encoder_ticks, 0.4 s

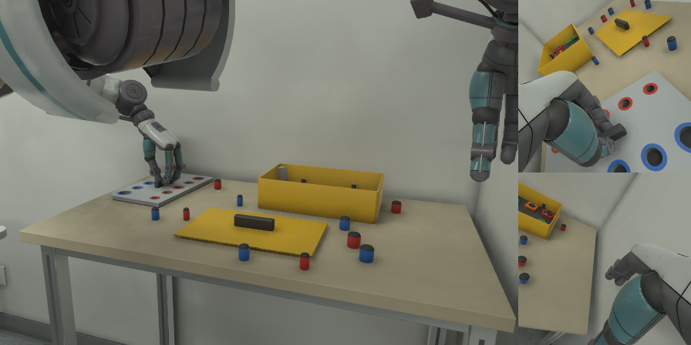R joints 39 147 -41 141 46 -5 83, 444 -464 237, 0 0 -100, 100 0 0, 119, tips 21 -14 152, 30 130 154, 6 130 155. L joints 117 76 -106 106 120 -50 -65, 603 360 35, -1 -3 -100, -21 98 -2, 8, tips 22 -43 153, 30 -71 155, 6 -72 154. Torso joints 409. Base. Camera -178 -529 351, 79 56 -25, 58 -81 2
2492,3717,1577,3656,2573,1993,2992,119,21,-14,152,30,130,154,6,130,155,3374,2918,842,3259,3417,1476,1311,8,22,-43,153,30,-71,155,6,-72,154,409,0,0,2048

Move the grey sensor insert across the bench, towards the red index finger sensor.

2492,3717,1577,3656,2572,1993,2991,119,21,-14,152,30,130,154,6,130,155,3375,2918,843,3259,3417,1475,1312,15,22,-39,153,30,-76,155,5,-77,155,409,0,0,2048
